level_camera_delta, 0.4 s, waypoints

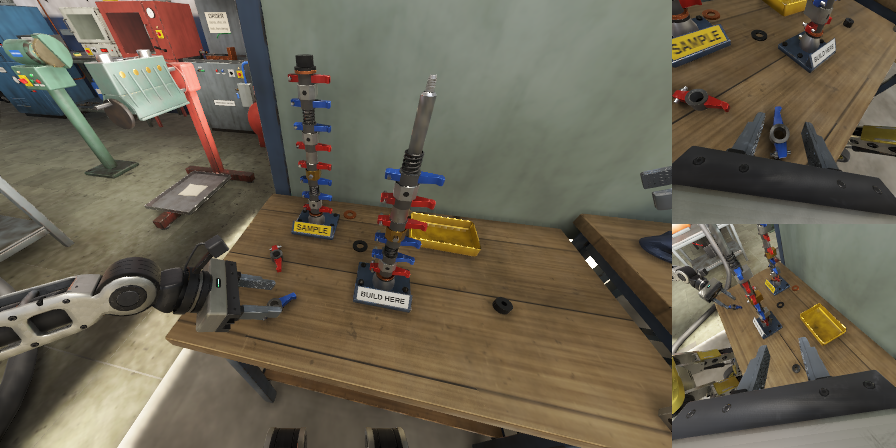R 372 137 216, -63 64 44, 57 0 82, 42. L -127 396 230, 71 64 28, 38 0 -93, 52. Base. Head 0 42. Camera 443, 0 66 75, 100 0 0

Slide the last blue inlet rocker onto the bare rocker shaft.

R500500500500500500500 L501530501500499500500 B500500500 E500499
